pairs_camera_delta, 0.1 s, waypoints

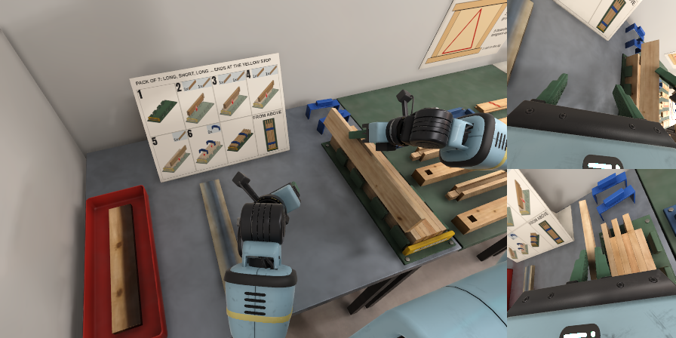R 284 -94 797, -43 -5 90, 90 -7 43, 14. L 57 65 698, 19 -14 97, 84 -48 -24, 84. Base. Camera 699, 1 -63 -77

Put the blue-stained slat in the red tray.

R: position x=+42 y=-9 z=+5 rotation rx=+2.5 ry=+6.3 rz=-5.1 grip=-14 | L: position x=-35 y=+21 z=+1 rotation rx=-2.6 ry=-5.0 rz=+6.7 | base forward=+0 left=+1 turn_left=+0.0
